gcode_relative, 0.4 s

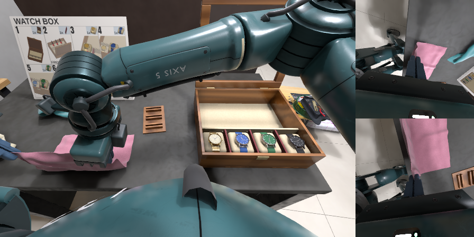R 253 185 110, -1 20 -98, 100 9 1, 2. L 236 411 113, 2 -20 -98, 100 5 1, 2. Base. Head 6 49. Camera 107 8 429, 66 7 -75, 10 -100 0

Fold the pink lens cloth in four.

T1 G91 G1 X10.8 Y0.3 Z-3.4 A-0.2 B2.2 C0.1 S0.1
T2 G91 G1 X10.1 Y-0.8 Z-3.7 A-0.2 B2.2 C-0.4 S0.3
